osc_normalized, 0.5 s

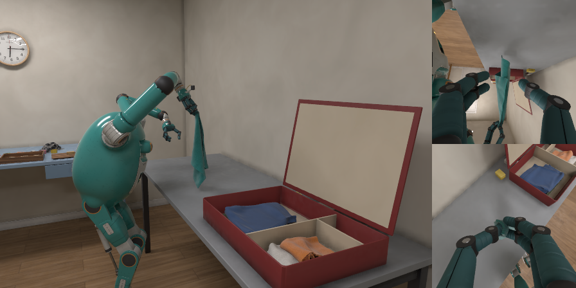R 441 -2 454, 54 -23 -81, -42 -91 -2, 0, tips 0 -5 142, 12 6 144, -12 6 144. L 294 310 255, 38 -73 -57, 89 45 1, 49, tips 0 34 145, 12 -33 147, -12 -33 147. Base. Camera 464 -1794 608, 5 98 -18, 100 -5 0

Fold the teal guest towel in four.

[0.000, 0.000, 0.000, 0.000, 0.000, 0.000, 1.00, 0.000, 0.000, 0.000, 0.000, 0.000, 0.000, 0.000, 0.000, 0.000, 0.000, 0.000, 0.000, 0.000, 0.000, 0.000, 0.22, 0.000, 0.000, 0.000, 0.000, 0.000, 0.000, 0.000, 0.000, 0.000, 0.000, 0.000, 0.000]
